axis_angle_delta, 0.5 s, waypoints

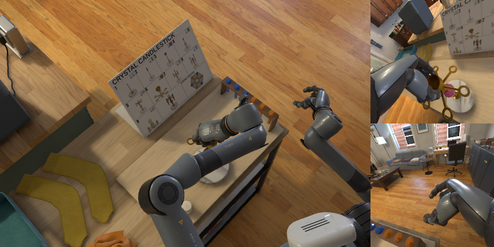R 537 -424 1016, 67 18 -72, 26 -97 0, 29, tips 17 15 124, 26 78 125, 6 43 74, -13 41 66. L 539 -34 1063, -1 -2 -100, -53 -85 2, 40, tips 17 -16 123, 26 -73 125, 6 -72 125, -13 -40 59. Camera 68 270 2229, 43 -20 -88, -48 -88 -4

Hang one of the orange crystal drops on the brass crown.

right position: 0.0 0.0 0.0; gripper: 2.9; thumb: 0.0 0.0 0.0; index: 0.0 0.0 0.0; middle: 0.0 0.0 0.0; ring: 0.0 0.0 -0.1
left position: 0.0 -0.1 0.0; rotation: -0.01 -0.01 -1.00 53.3; gripper: 2.5; thumb: 0.1 -1.4 -0.2; index: -0.1 0.8 -0.1; middle: 0.0 0.8 -0.2; ring: 0.0 -0.1 -0.2
